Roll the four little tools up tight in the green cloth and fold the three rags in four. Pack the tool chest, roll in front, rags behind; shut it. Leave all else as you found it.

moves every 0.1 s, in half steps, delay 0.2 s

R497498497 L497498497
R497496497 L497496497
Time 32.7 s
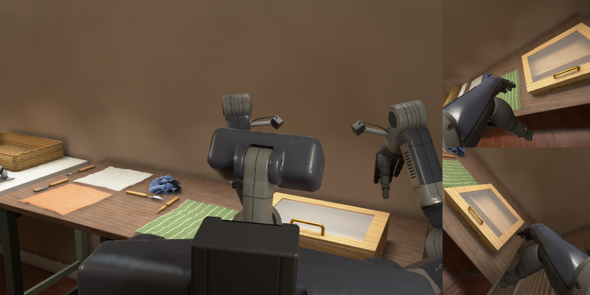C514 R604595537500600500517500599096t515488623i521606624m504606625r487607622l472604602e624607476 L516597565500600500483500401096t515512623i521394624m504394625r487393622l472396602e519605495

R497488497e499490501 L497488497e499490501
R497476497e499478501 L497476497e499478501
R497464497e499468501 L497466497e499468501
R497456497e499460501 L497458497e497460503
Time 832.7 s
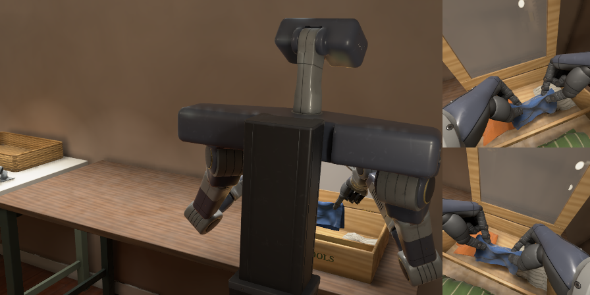C514 R595637608459589520545500589000t516535625i516553626m507545563r490543556l478542551e626638515 L578637617540589479455500411000t513465625i517451625m507455563r490457556l478458551e486634576

R500536497 L498536496504500498500
R500536497504500498500 L500536497504500498500
R500534497504500498500 L499536499504500498500
R500534500504500498500 L500534500504500498500
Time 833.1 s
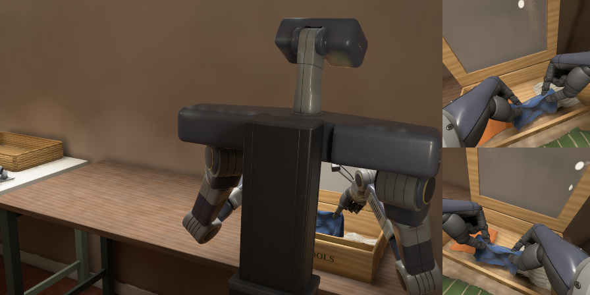C514 R596644608460589522545498589000t516535625i516553626m507545563r490543556l478542551e623642509 L578645616541589482455502411000t513465625i517451625m507455563r490457556l478458551e485638569

R502534504506502497500 L503532503506500497500
R506532508508502497500 L503532508508500497500
R507530512510500495500 L505530513510500495500
R509528514511500494500 L508528515510500495500
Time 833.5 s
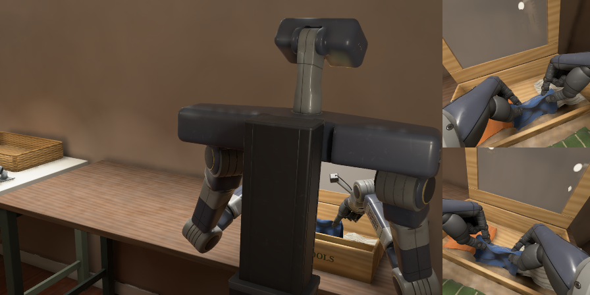C514 R596651608462589525545494589000t516535625i516553626m507545563r490543556l478542551e619645503 L578651617543589484455506411000t513465625i517451625m507455563r490457556l478458551e486642562

R510526518511500494500e500502492 L510528518510500495500
R511524521510500495500 L511524521510500495500
R512522522508500497500 L512522522507500496500
R512520522506500497500 L511520524507500496500e499494513
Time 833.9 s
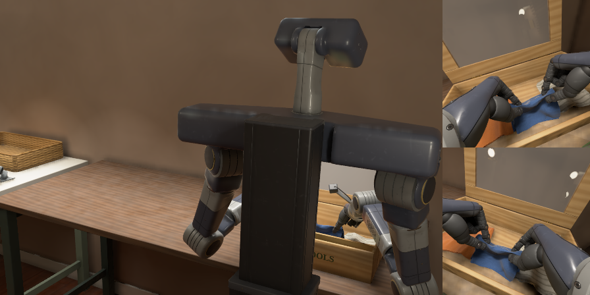C514 R598659613466588532545485588000t516535625i516553626m507545563r490543556l478542551e617646500 L580659622546588491455514412000t513465625i517451625m507455563r490457556l478458551e487644557

R512516522504500498500 L509516522506498497500
R510514518504500498500 L508514518504498498500
R507510512504500498500 L507510512504500498500
R506506508 L506506508
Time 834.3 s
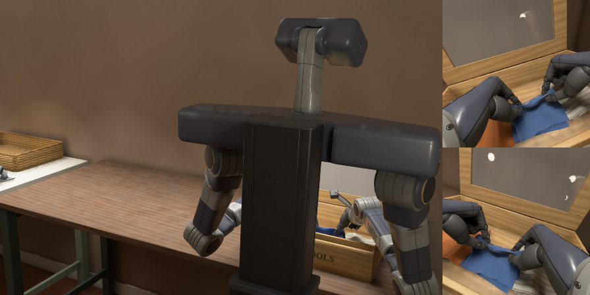C514 R601663618467587535544481588000t516535625i516553626m507545563r490543556l478542551e618646501 L583663627548588495456519412000t513465625i517451625m507455563r490457556l478458551e487644559

L502502504
R500500500
hold
hold
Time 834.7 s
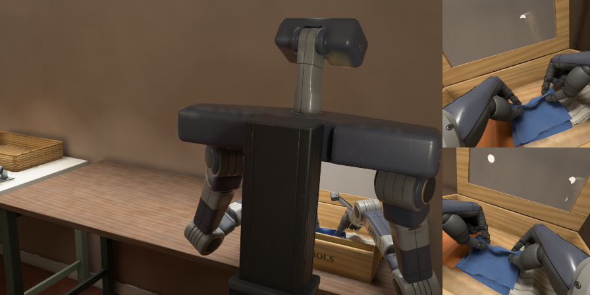C514 R602664620467587537544479587000t517535625i516553626m507545563r490543556l478542551e619645502 L584664629548587496456521413000t513465625i517451625m507455563r490457556l478458551e487643560

hold
R500500497501500499500 L500500497501500499500
R498504496 L498504496
R498506496503500500500 L497506494503500500500
R498506493 L497506494
R497506492501500499500 L497506492
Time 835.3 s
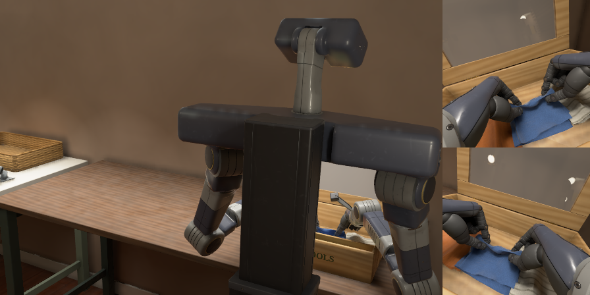C514 R602665620468587537544479587000t517535625i516553626m507545563r490543556l478542551e618645502 L584665629549587497456521413000t513465625i517451625m507455563r490457556l478458551e487643560

R495506490 L495506490
R495506490 L495506490
R497506489499500501500 L495506490
R498506490 L495506490497500500500
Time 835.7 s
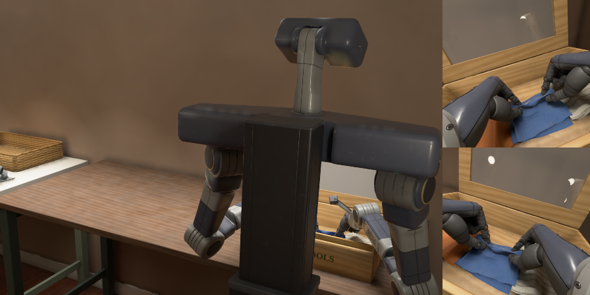C514 R601666619468587538544478587000t517535625i516553626m507545563r490543556l478542551e617646500 L583666628549587497456522413000t513465625i517451625m507455563r490457556l478458551e488644557

R497504492 L497504492
R496502493 L498502493
R497502494 L497502494
hold
